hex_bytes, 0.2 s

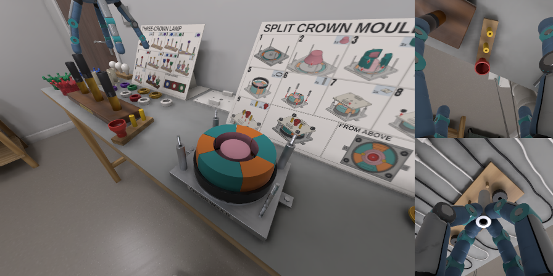R 826 127 -252, 0 100 -1, -58 -1 -81, 9, tips 0 -11 122, 11 0 122, 0 11 122, -12 0 122. L -222 31 395, 1 100 0, 80 0 60, 126, tips 0 73 123, 73 0 123, 0 -72 124, -73 0 123. Base. Head 11 38. Camera 250, 0 62 79, 100 0 0

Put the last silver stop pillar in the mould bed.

6F979F6388067DC7FEFFF800800800800800800800800800800800800800800800800800800000800800800800800800800800800800800800800800800800800
